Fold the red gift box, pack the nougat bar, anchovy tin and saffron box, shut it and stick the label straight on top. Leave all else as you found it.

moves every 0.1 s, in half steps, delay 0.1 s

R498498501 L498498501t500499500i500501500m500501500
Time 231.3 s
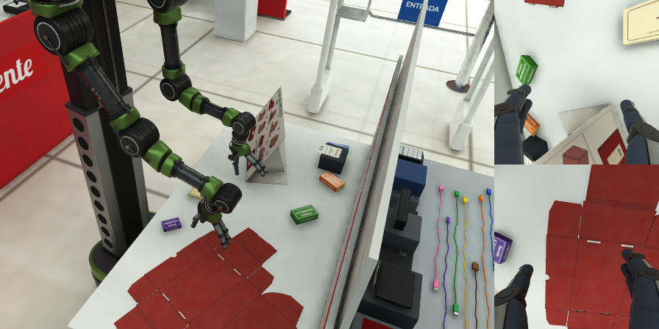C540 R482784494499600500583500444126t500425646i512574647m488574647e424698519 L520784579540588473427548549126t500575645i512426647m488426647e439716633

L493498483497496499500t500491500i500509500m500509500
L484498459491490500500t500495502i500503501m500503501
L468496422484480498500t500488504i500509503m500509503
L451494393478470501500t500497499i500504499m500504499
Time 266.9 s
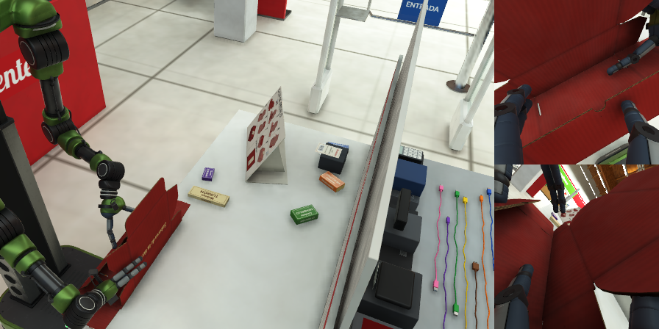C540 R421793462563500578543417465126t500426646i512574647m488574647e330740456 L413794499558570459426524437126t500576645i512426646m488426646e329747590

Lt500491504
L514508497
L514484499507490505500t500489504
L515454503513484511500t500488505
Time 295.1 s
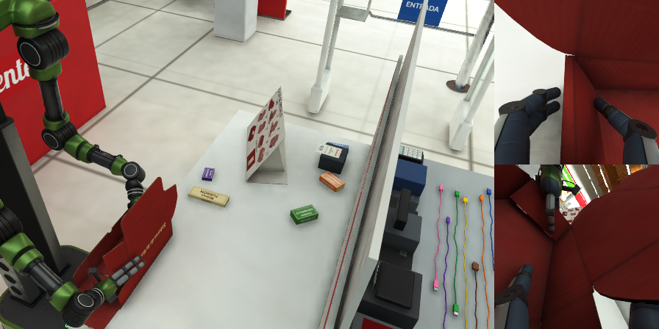C540 R420793463563501578542415468126t500425646i512575647m488574647e329740457 L434802514564567462453494412048t500533645i512469646m488468647e330748584

Ri500498500 Lt500498500
Rt500476484 L502526489495496487500t500499500i500504500m500505500
Ri500498500 L502518491498496492500t500500501
Rt500475484 L505512493501496496500t500501500i500504500m500505500
L506504492502496500500t500499500i500504500m500505500
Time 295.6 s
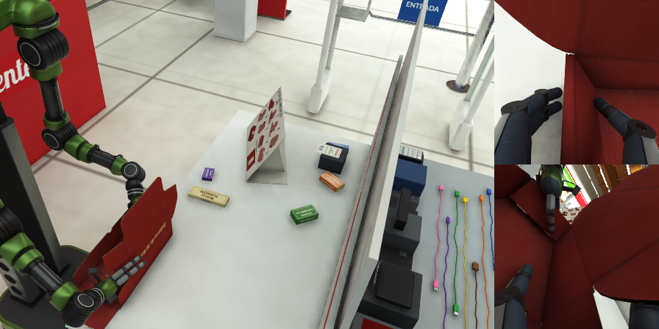C540 R420793463563501578542415468126t500425645i512574646m488574647e329741457 L433802514562569463453494412045t500534646i512472646m488472647e330748584

L507502494505494503500t500499499i500504500m500505500
L508502498510490506500i500504500m500505500
L508504500514490509500t500495499i500502500m500503499
L506506501517490513500t500485497i500509498m500510497
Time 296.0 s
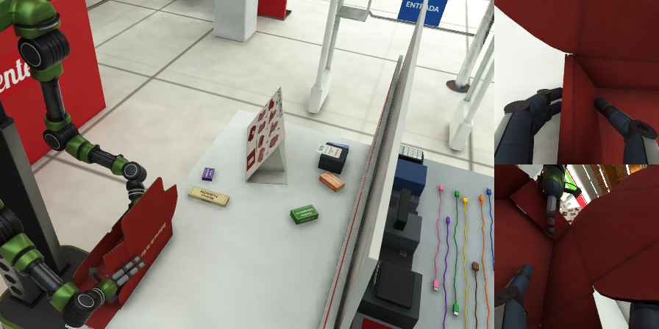C540 R421793463563501578542415467126t500425645i512573646m488574647e328741457 L434803514560573468457496410042t500534645i512475646m488475647e332748584

L507506503518490514500t500476493i500515495m500516494
L505506503518490516500t500477493i500517494m500518494
Ri500500501 L503506505516492515500t500482494i500519494m500520494
L501502506t500489497i500519494m500520494
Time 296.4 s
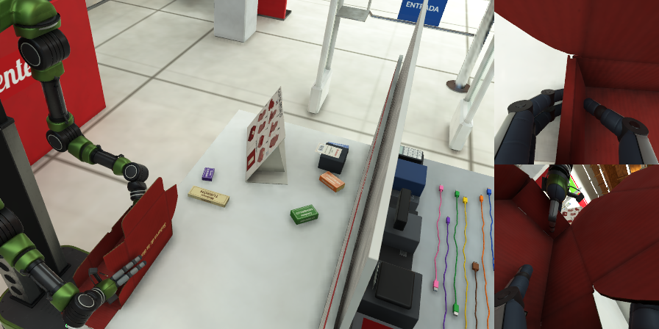C540 R421793463563502578543416467126t500425645i512574646m488574647e328741457 L436804515555580478461502408014t500514640i512483644m488484644e335748582

L499498506t500491498i500518495m500519494
Rt500476486 L499496506499502504500
L499494504t500488496i500516495m500517493
Rt500477487 L499492504495504503500t500486495m500517493
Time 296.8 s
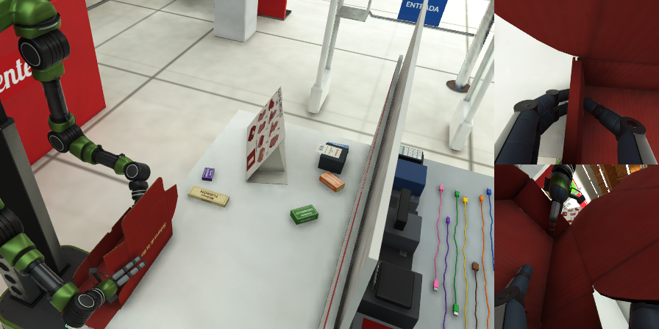C540 R421793462563501578543416467126t500425646i512575647m488574647e329741457 L436803516553582479461502408012t500517642i512487644m488488645e336748582

Ri500498501 L499488504t500484494i500515494
L499486504494504501500
Ri500498500 L501484504
Ri500497500 Lt500489496i500516494m500517492
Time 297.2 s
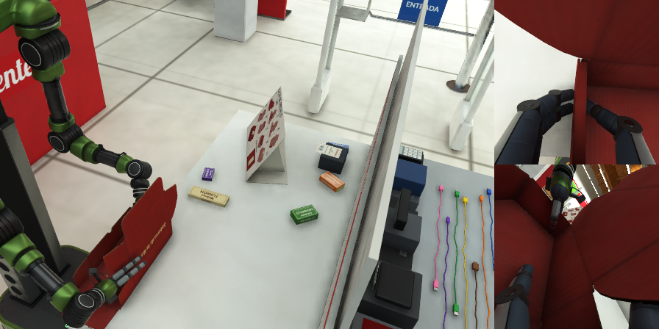C540 R421793462562502578543416467126t500425646i512575647m488574647e328741457 L436802517552582476460499409004t500512641i512490644m488491645e336748582

Rt500476485 Lt500488496
Lm500517492
Lt500486494i500515493m500517492
Rt500475484 Li500516493m500518492
Ri500501500
Rt500476485
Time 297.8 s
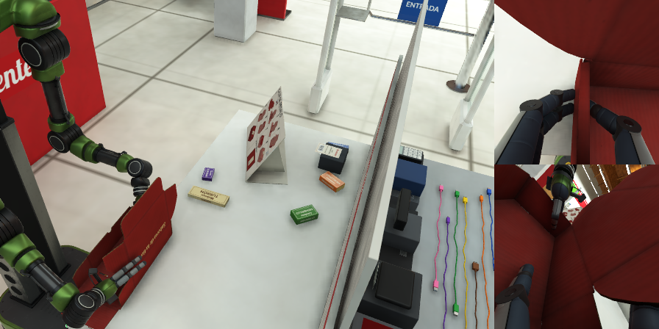C540 R420793462562502578543416467126t500426646i512573647m488574647e329740457 L436802517552582476459499409004t500513643i512492645m488492645e336748582

L498498498500500498500t500487495i500514493m500515493
L498504498502492483500t500490497i500512494m500512494
Ri500499501 L495514497505486468500t500493498i500510495m500511495
L493522497505486468500t500494499i500509496
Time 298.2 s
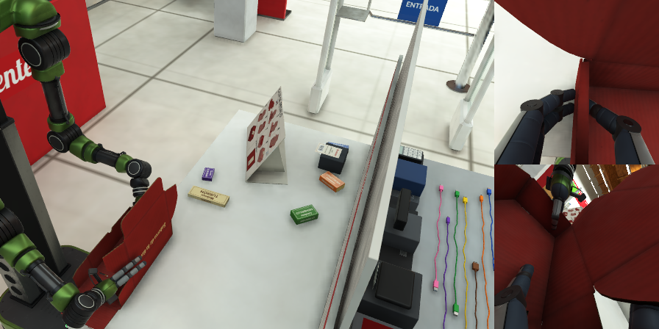C540 R421793462562502578543416468126t500426646i512574646m488574647e329740457 L436802517558579478462502407004t500513643i512492645m488492646e334748583

L494528499t500496499i500508496m500510495
L494536501t500497499m500509496
L496542501t500497499i500507496
Rt500476485 L494542501t500494497i500504498m500506498
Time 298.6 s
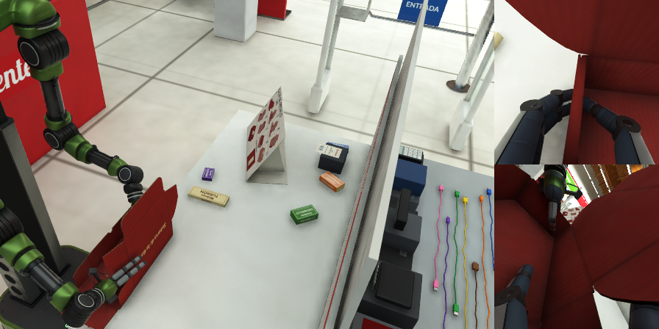C540 R420793462563502578542415468126t500426646i512574647m488574647e329740457 L436804517566573482467507406005t500514644i512492645m488492645e332748585

L494536501t500495498m500505499
L496516501500502500500i500504499
L496500501m500506498
L498502500497502497500
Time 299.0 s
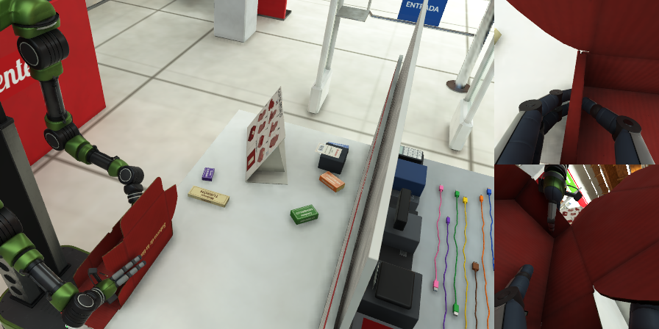C540 R420793462563502578542415468126t500426645i512574647m488574647e328741457 L436804517564575482466507406006t500513643i512490645m488491646e332748584

Ri500498500 L498512500
Rt500475485 L498522500i500506498
L496530501
Rt500475485 L496530501
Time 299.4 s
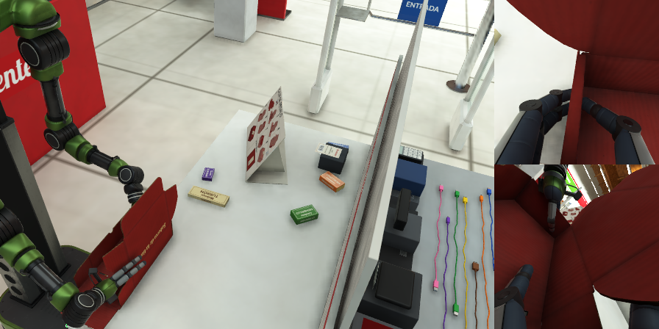C540 R420793462563502578542415468126t500426645i512572647m488574647e328741457 L436804516565574482466507406005t500513643i512490645m488491646e332748584

Ri500501500
Rt500475485
Ri500501500
Rt500475486
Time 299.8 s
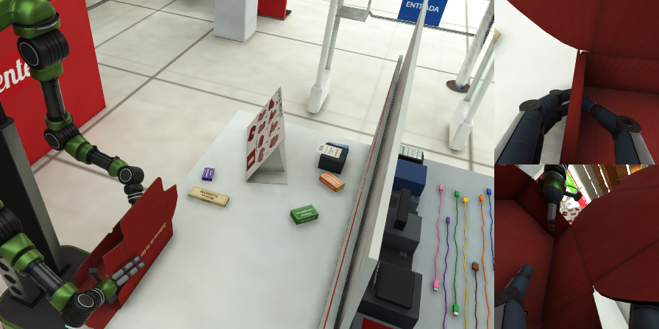C540 R420793462563501578542415468126t500426645i512574647m488574647e329740457 L436805516564575482466507406005t500513643i512490645m488491646e332748584

Rt500476486
hold
hold
R497494486495504503500t500476486 L498530500497504497500t500490496i500510496m500511495
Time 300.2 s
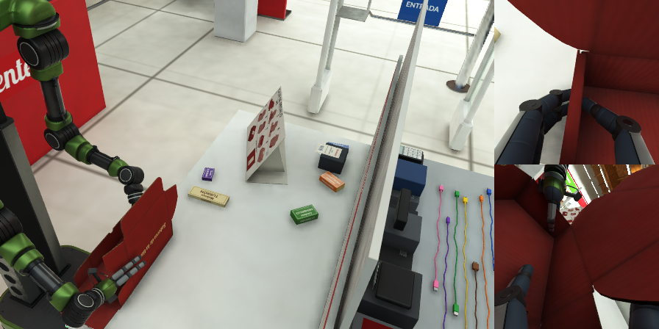C540 R420793462563502578542415468126t500426646i512574647m488574647e329741457 L436805516564575482466507406005t500513643i512490645m488491646e332748584

R493474469495508507500 L500534498t500483492i500516493m500517492
R479470425493518516500i500501500 Lt500482491
R463480390491530525500t500484489 Lm500517492
R452490378491542535500t500492494 Li500516493
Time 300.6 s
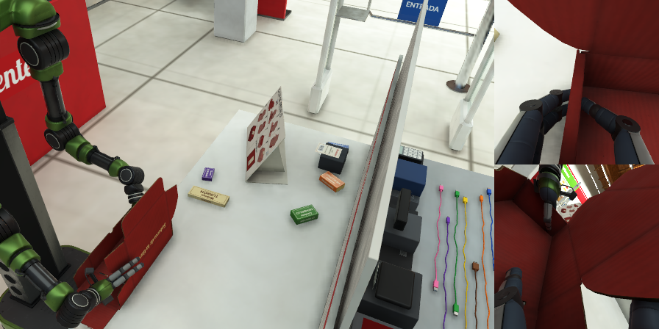C540 R418789454568508573545417466126t500407636i512575646m488574647e324742457 L436805516564575482466507406004t500511642i512491645m488491646e333748584

R447498393491550543500t500499499i500499500
R448498424493556551500t500511507i500499500
R450500450494560557500t500518511
R452500468495562561500t500518510
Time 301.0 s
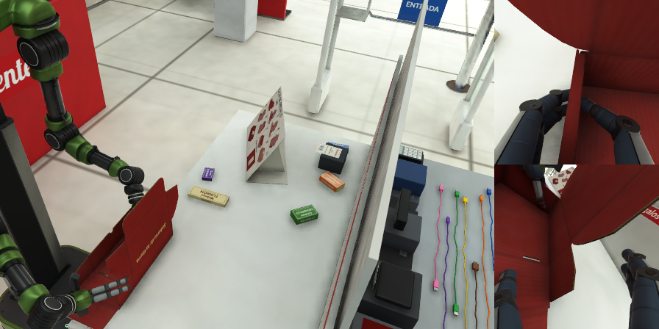C540 R410789439581530551554429456126t500413639i512574647m488574647e314746462 L436805516564575482466507406003t500511642i512491645m488491646e333748584

R456504477498562564500
R468514493504558565500
R481526508515554566500
R497540523525550566500
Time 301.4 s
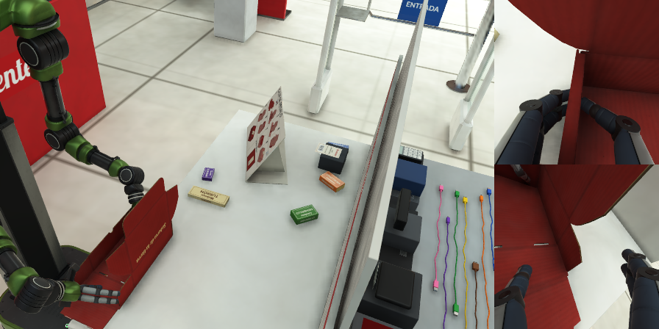C540 R403791436578558525558449437126t500424645i512574647m488574647e307748469 L436805516564575482466507406003t500511642i512491645m488491646e333748584

R508548535533546562500
R514554552539538553500
R514554569542532542500
R504538589534524531500
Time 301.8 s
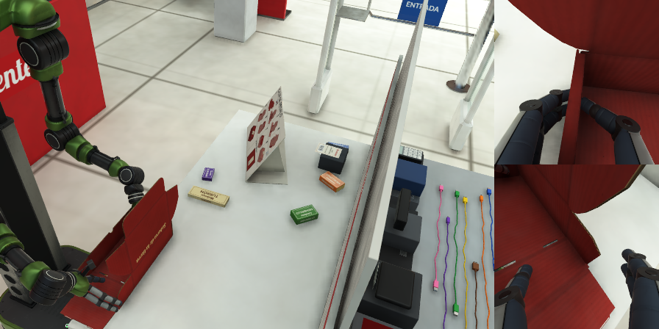C540 R404799443562575522552481417126t500424645i512574647m488574647e310747468 L436805516564575482466507406003t500511642i512491645m488491646e333748584

R493518606522520524500
R485498616511522520500
R485488622503528522500
R497486624495532522500
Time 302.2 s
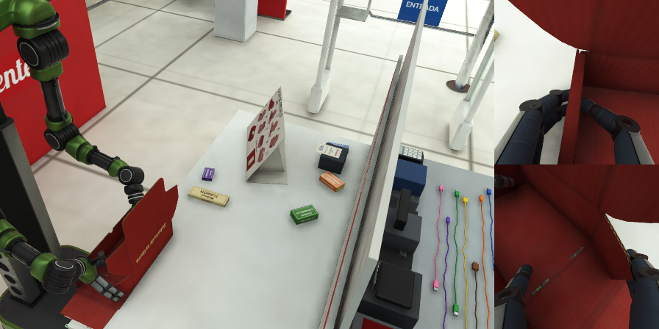C540 R402801460555581521542495409126t500424645i512575646m488575646e304748474 L436805516564575482466507406003t500511642i512491645m488491646e333748584

R513488622490534521500i500498501 L498532500
R534494613491532514500
R551498597494528508500i500497501
R566500575497522505500i500495502
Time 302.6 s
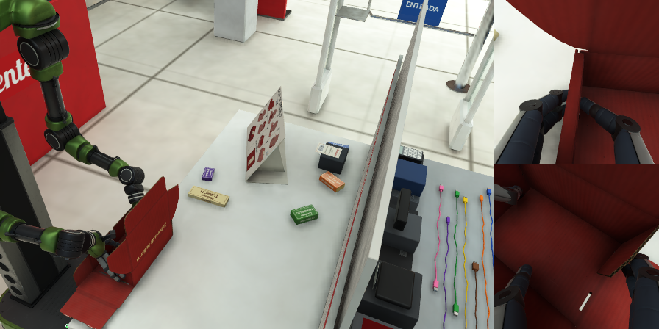C540 R405799478549587506525493404126t500424645i512577645m488574647e299749478 L436805516564575482466507406003t500511642i512491645m488491646e333748584

R572502555500518502500
R557502532i500495502
hold
R515502505
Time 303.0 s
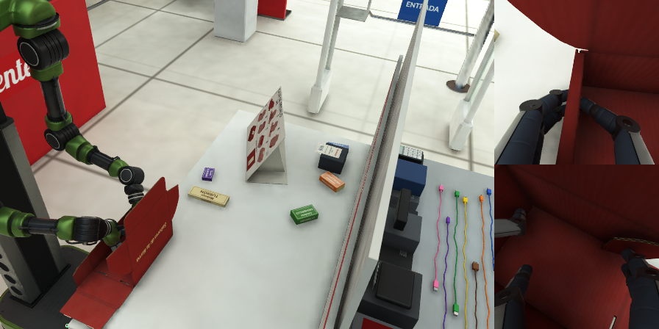C540 R414799485549587502518493402126t500424645i512572647m488574647e305748477 L436805516564575482466507406003t500511642i512491645m488491646e333748584

R504496499500502502500i500499501
R492464492504510509500
R478426484508522519500i500501500
R463402480512532526500
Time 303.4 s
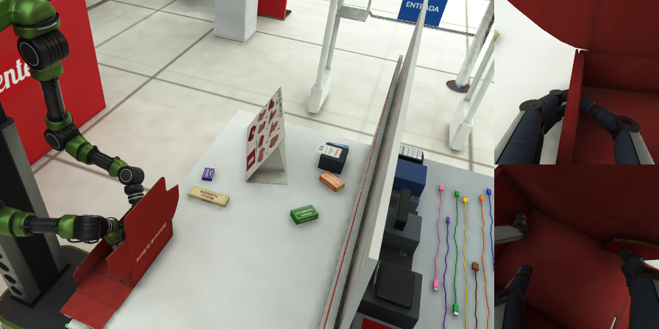C540 R413795484546589502513495401126t500424645i512571648m488574647e305748477 L436805516564575482466507406003t500511642i512491645m488491646e333748584

R446402477512540528500i500502499
R415428476510546526500i500502499
R384460475505552523500i500502499
R360488478502554518500
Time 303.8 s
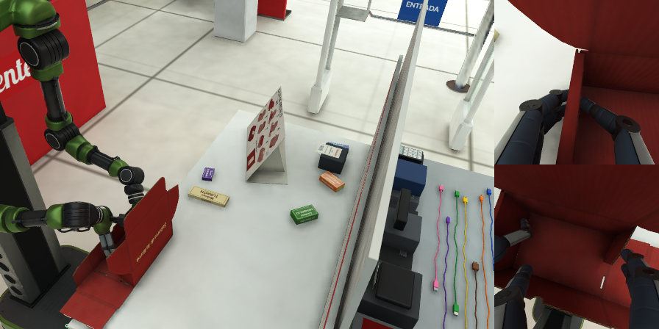C540 R401782480533594498490501401126t500424645i512573647m488574647e298749478 L436805516564575482466507406003t500511642i512491645m488491646e333748584

R352502480501552514500
R353518486498542502500
R365528494499528494500
R403528497496514491500
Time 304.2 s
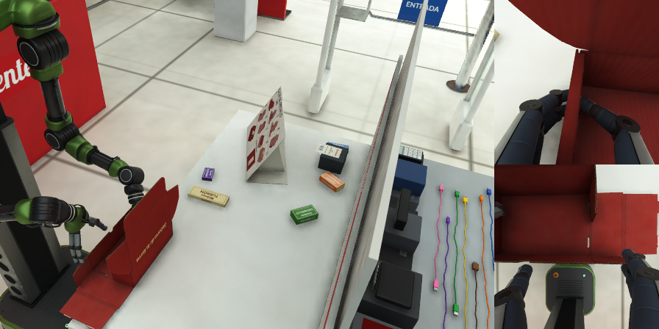C540 R377784478528595490466501406126t500424645i512574647m488574647e273745483 L436805516564575482466507406003t500511642i512491645m488491646e333748584

hold
hold
hold
R502502500
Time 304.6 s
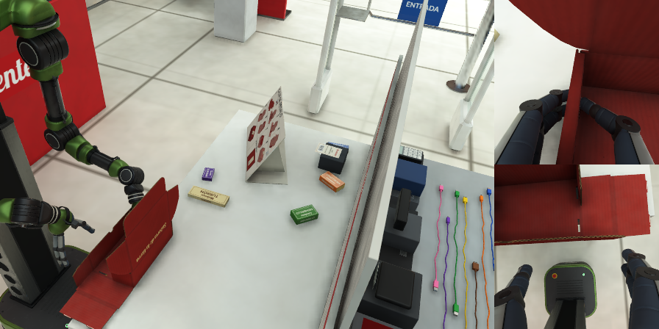C540 R371786477531594488464500407126t500424645i512574647m488574647e264742485 L436805516564575482466507406003t500511642i512491645m488491646e333748584

hold
R504522501500500500500
R512558499499500496500
R516594500496500493500
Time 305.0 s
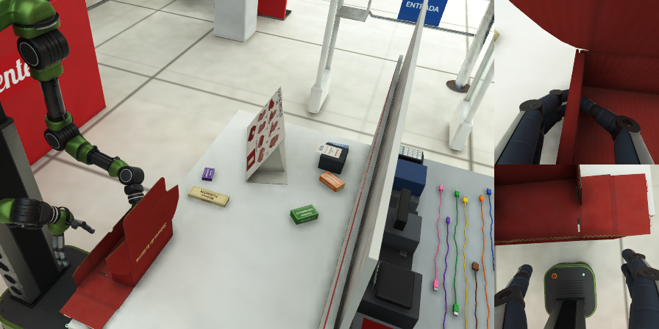C540 R371788478531594488464500407126t500424645i512574647m488574647e263742485 L436805516564574482466507406003t500511642i512491645m488491646e333748584

R520612498493498489500
R527598494491486496500
R540562487489466507500
R557524487488448521500
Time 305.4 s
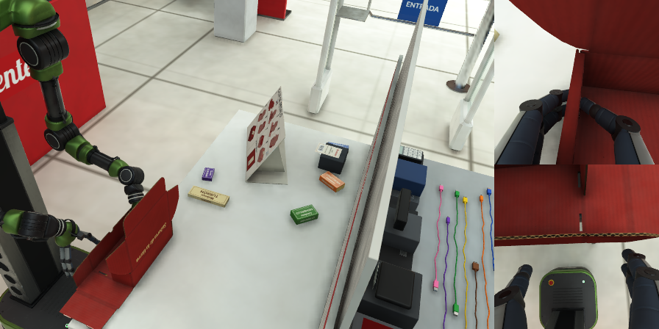C540 R374803477535593486470497405126t500424645i512574647m488574647e266743484 L436805516564574482466507406003t500511642i512491645m488491646e333748584

R569496495491438533500
R573482512494440538500
R574476537500452537500
R567480559505470532500i500498501
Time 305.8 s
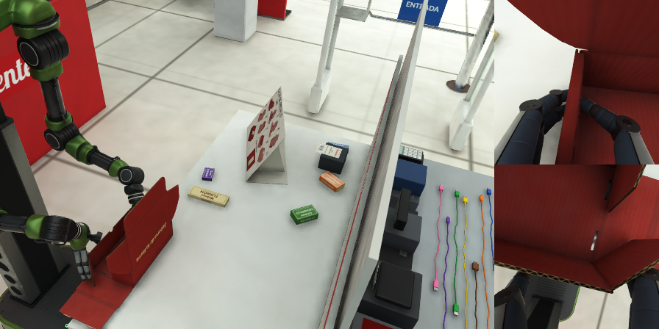C540 R384802478522597492501491400126t500424645i512575646m488574647e288748480 L436805516564574482466507406003t500511642i512490645m488491645e333748584

R558486575505488523500i500498501
R549494581508504517500
R543500581506518509500
R533502566505522503500m500498501
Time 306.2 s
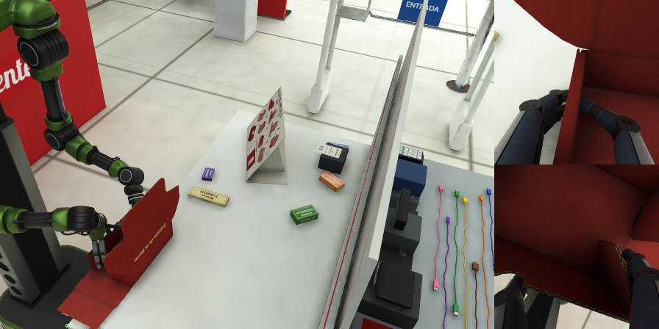C540 R392801490512599495504495400126t500424645i512574647m488576646e301748478 L436805516565574481466507406003t500511642i512491645m488490645e332748584

R520502543
Rm500497501
R504502507502504500500 L497530503498502500500
R502502502
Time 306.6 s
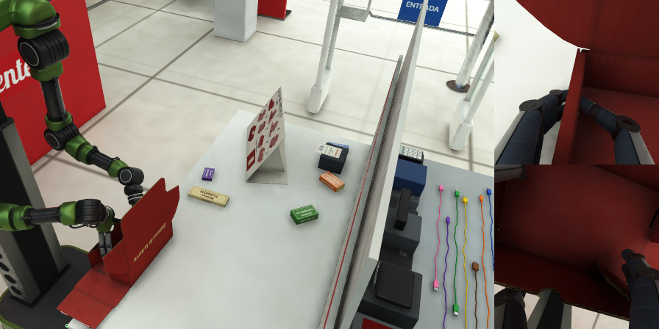C540 R394801495511599495497496400126t500424645i512574647m488574647e302748478 L436805516566573481466507406003t500511642i512491645m488490645e332748584

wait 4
R504502499
R503504497
hold
hold
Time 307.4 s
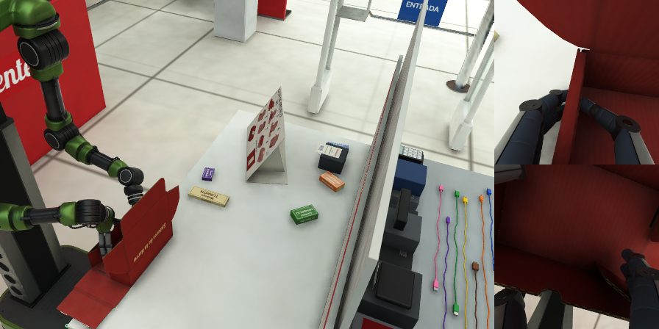C540 R395801495511599496496496400126t500424645i512574647m488573647e302748478 L436805516566573481466507406003t500511642i512491645m488490645e332748584

Rm500500499
Rm500501500
Rm500501500
hold
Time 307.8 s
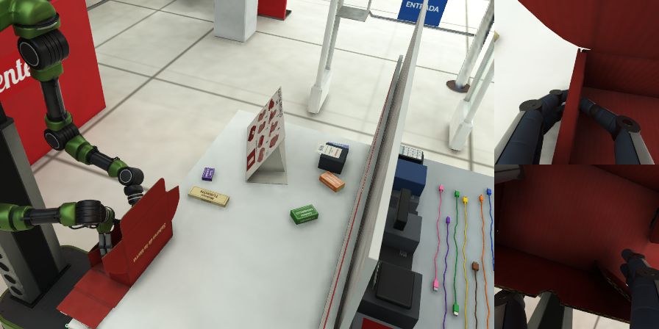C540 R395801495511599496496496400126t500424645i512574647m488575646e302748478 L436805516566573481466507406003t500511642i512491645m488490645e332748584

R500494500t500505500i500496499 Lt500488495i500512495m500514495
R495458495500502500500t500513500i500488499 Lt500496499i500504499m500505499
R485418487500504500500t500513500 Lt500501500i500499500m500499500
R474398469499508496500t500512500i500489500 Lt500502500i500498500m500498500
R459400448500512490500t500512500i500488500 L495516503t500503500i500498500m500497500
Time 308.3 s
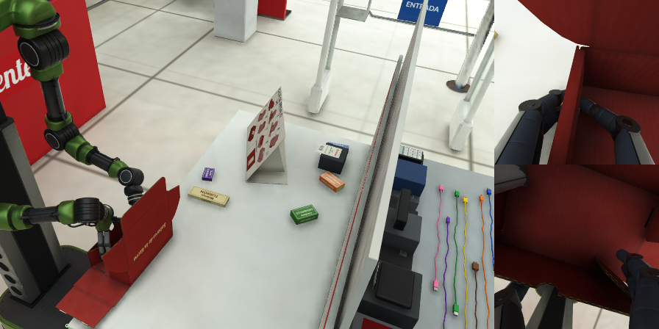C540 R393794494512599496495496400115t500436645i512562646m488574647e300749478 L436806516565573481465506406006t500512642i512489646m488489646e332748584

R444426414500516482500t500512500i500487500 L489482505499504504500t500504500i500497499m500496500
R431450384501518475500t500512500i500488500 L481440506500508508500t500513502i500487500m500485501
R422468364499520469500t500512500i500488500 L477400509498510509500t500513503i500488501m500483501
R416478357499520467500t500512500i500488500 L474376510500510510500t500509503m500488501
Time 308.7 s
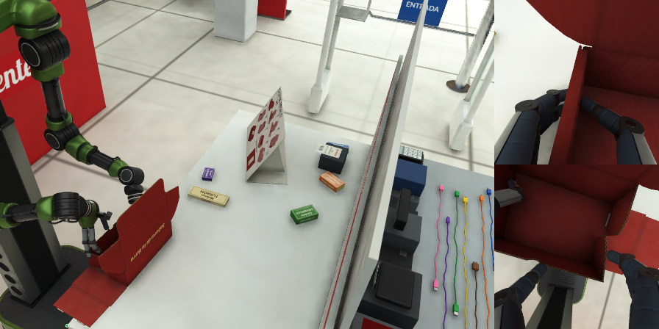C540 R386782480521598495487498401094t500450645i512549646m488574647e287748480 L435802516563575479463505407021t500520643i512482645m488481646e331748585

R414496357496516466500t500502500i500499500m500499500 L468376505501510512500m500496500
R417516359497510468500t500509499i500493499m500488502 L464386494504508518500m500501500
R419538360499502469500t500503500i500497500m500497500 L448420462510506526500
R424556361502496471500t500505500i500495500m500491499 L436462435516504535500
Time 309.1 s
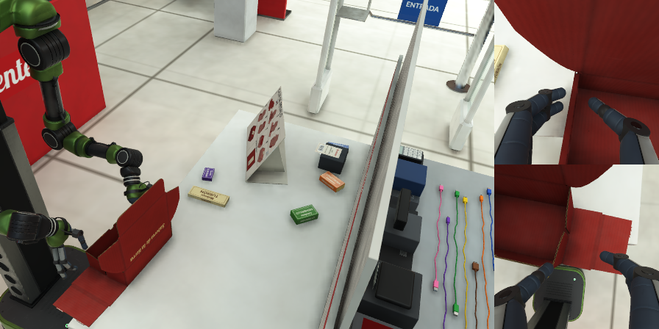C540 R373781457538592493479501402078t500459645i512541646m488568648e278746493 L430783516556579476458503409034t500526645i512476646m488474646e331748585

R426572371499496467500t500502501i500497501m500492499 L442516425518500535500
R429584387494498462500t500502500m500490499 L460558433517498529500
R435604412490500457500i500498500m500489499 L481592451515498521500
R443612439486502456500m500489500 L494610466513498513500
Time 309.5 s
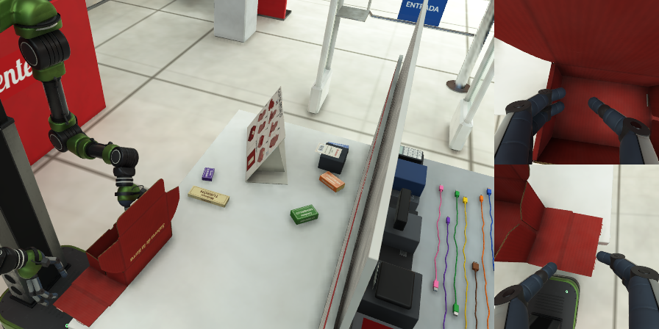C540 R362792438554584495482505402068t500462646i512537647m488559647e287746499 L422785506541590484457504410034t500526645i512476646m488475646e339749581

R460588466488502466500m500488500 L501610477510498508500
R476554485m500488500 L503600485507498505500
Rm500488500 L503584493
Rt500502500i500498500m500498500 L502566498
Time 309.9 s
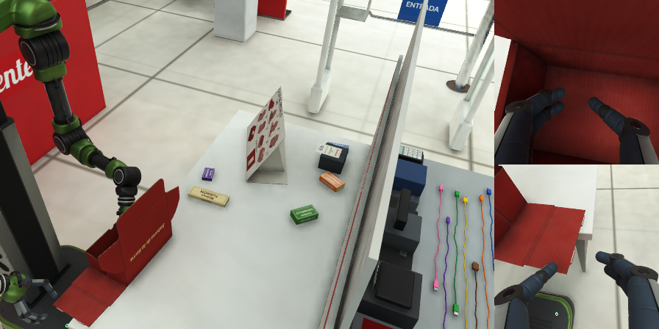C540 R356805431568572490483503402060t500463645i512536647m488545647e291746500 L422802502537593490458507410034t500526645i512476646m488475646e342749578

Rt500511498i500491499m500494500 L500542500
R498500502t500499500i500501500m500497500 L497526503
Rt500497500i500502500m500495500 Lt500502501m500501501
Rt500494501m500496500
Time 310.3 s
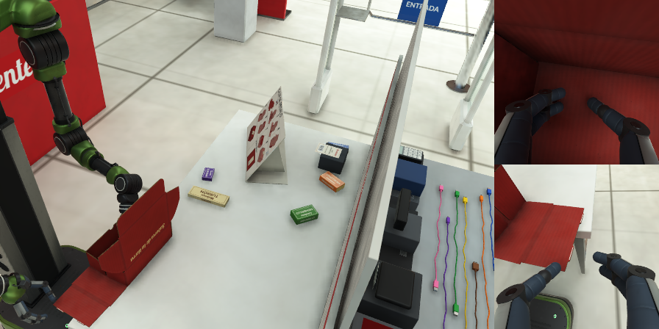C540 R356805432569572490482503402051t500467645i512533646m488539647e290746500 L422806501538592490458507410033t500524645i512476646m488474645e343748578

Lt500503501
Lm500502502
Lt500504502m500503502
hold
R493504506504500499500 Lt500504502
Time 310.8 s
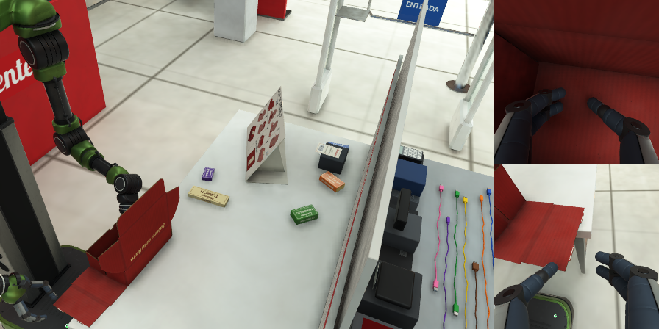C540 R356805432569572490482503402056t500463645i512536646m488536647e290746500 L422806501538592490458508410033t500524645i512476646m488474646e343748578

R478512519507500496500 Lt500505502m500503502
R471532525508500488500
R476556520501502475500
R499562504493506469500 Lt500505502m500503502
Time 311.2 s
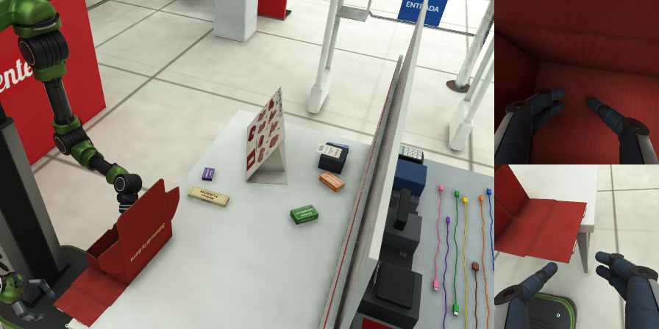C540 R352809435572568492483507402056t500463645i512536646m488536647e292745502 L422806501538592490458508410033t500525645i512476646m488475646e343748578

R529548485487514470500 Lt500505502
R547506479491514479500 Lt500506501
R544454486504506491500 Lt500506501
R534412498516496498500
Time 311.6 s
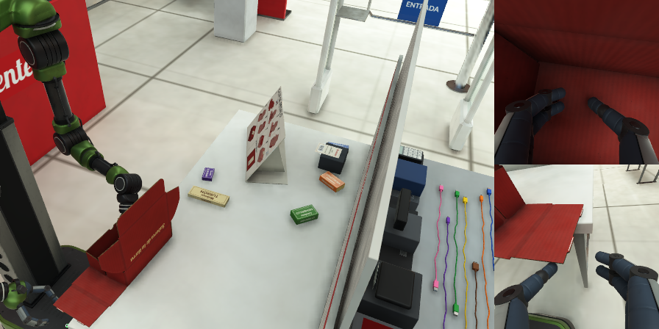C540 R357812433580557485478506403056t500463645i512536646m488536647e292746501 L422806501538592491458508410033t500525645i512476646m488475647e343748578

R531390511523488501500
R536388525525486503500
R545392535526486504500
R554400547528486504500 Lt500506502
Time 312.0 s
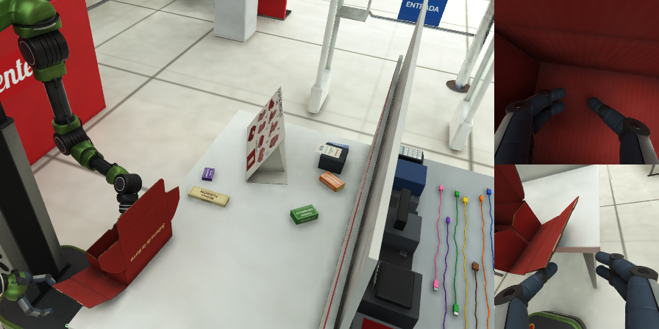C540 R362795436580560497483517403056t500463645i512536646m488536647e290746500 L422806501538592491458508409033t500526645i512476646m488475647e343749578

R562410558526486504500
R570424566525486503500
R578438571523486503500
R582452574521488503500
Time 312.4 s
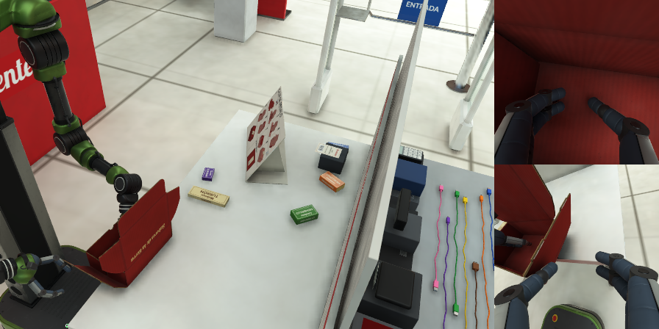C540 R372782446578562511490530405055t500463645i512536646m488536647e286746498 L422806501538592491458508409033t500525646i512476646m488475647e343748578

R583466576522488505500 Lt500507501
R583480576518492508500
R578496573513496513500 Lm500502501
R571512570506502517500t500496501
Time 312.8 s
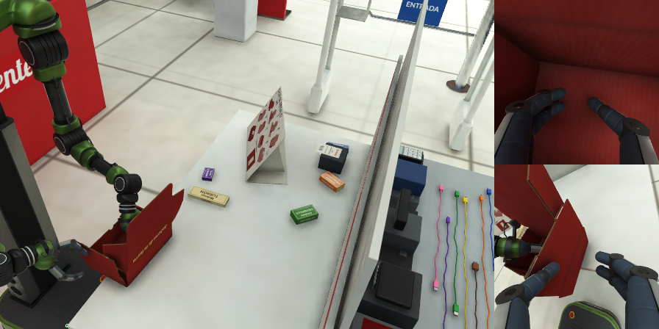C540 R385778457574563521493539408053t500466645i512536646m488536647e284746493 L422806501538592491458508409033t500526645i512476646m488475647e343748578

R563526562502508520500 Lm500501501
R555542553497512523500t500493501 Lt500507502
R551558544492516527500t500490501
R542570531482520529500t500490501 Lt500508502
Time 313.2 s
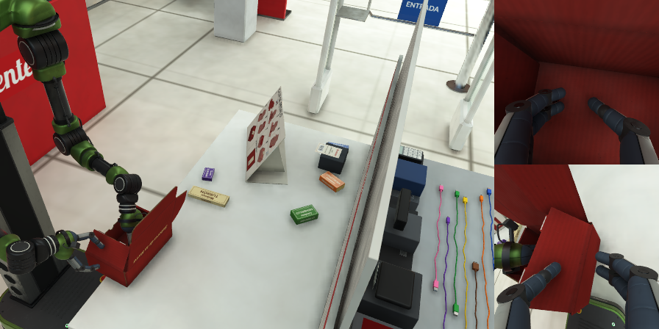C540 R393783466567572517484537409053t500465645i512536646m488536647e282747488 L422806501538592491458508409033t500525645i512476646m488475646e343748578

R532576522471528533500t500492501
R522564514470528529500
R512540506478520519500t500498500 Lt500508502
R506518501t500501500 Lm500501502
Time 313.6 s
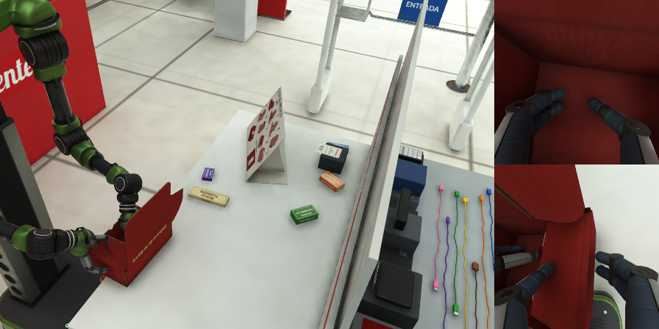C540 R397793469556583498467520408061t500457646i512536646m488536647e280747485 L422806501538592490458508410033t500526645i512476646m488475646e343749578

Rt500503500
Rt500504500
Rt500505500
Rt500505500 Lt500508502
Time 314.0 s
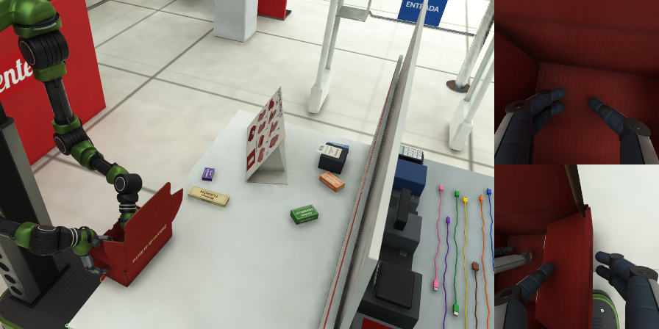C540 R397794469555584496465518408060t500458646i512536646m488536647e280747485 L422806501538592490458508410033t500526645i512476646m488476646e343748578

Rt500506500 Lm500500502
hold
Rt500506499
Rt500501499i500496500m500496500
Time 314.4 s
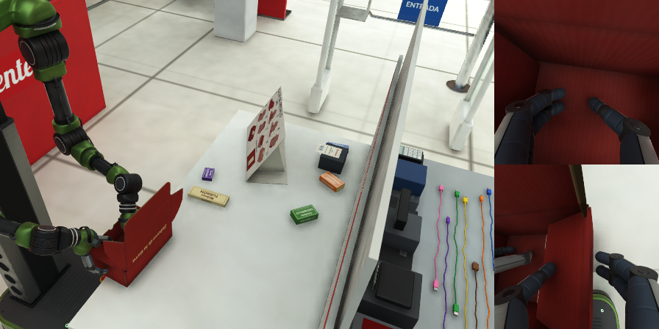C540 R397794469555584496465518408058t500461646i512536646m488536647e280747484 L422806501538592490458508410034t500526645i512476646m488476646e343748578

R503508495496502501500t500500499i500495500m500495500 Lm500499502
R507514494494502499500t500499500m500495500
R508518492492504500500i500495500m500495500
R510520491492504500500i500495500m500495500
